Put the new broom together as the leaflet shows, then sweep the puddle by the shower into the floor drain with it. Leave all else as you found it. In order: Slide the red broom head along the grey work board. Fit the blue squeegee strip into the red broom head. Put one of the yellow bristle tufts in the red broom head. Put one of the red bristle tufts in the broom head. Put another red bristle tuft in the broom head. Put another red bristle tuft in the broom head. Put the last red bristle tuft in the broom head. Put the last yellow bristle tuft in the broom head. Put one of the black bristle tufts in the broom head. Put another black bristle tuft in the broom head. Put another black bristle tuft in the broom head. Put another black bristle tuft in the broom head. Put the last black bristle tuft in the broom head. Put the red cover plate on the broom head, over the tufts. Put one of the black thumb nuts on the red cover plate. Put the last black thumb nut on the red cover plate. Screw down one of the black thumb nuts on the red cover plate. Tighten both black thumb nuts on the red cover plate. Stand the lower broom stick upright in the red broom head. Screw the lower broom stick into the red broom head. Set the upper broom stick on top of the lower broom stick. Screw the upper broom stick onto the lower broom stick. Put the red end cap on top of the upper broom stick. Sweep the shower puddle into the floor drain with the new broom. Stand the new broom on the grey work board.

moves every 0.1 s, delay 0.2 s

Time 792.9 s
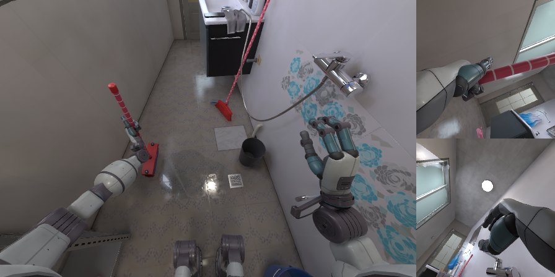C558 R573581304487501599495400500037t522530653i529586654m506587654e606617139 L393674394539474588592501460000t584382598i531456579m508453568e384632241 E500558

B443480500
L500497499497500502500 B440479500
B441479500
B446481500
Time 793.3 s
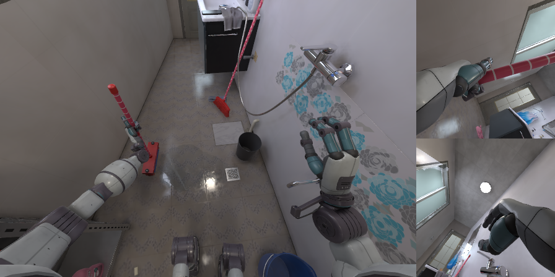C558 R572581304487500599495400500037t522530653i529586654m506587654e606617138 L393673395539473588591502460000t584382598i531456579m507453568e384632241 E500558

B454483500
L499499502498500503500 B466488500
B480493500
hold
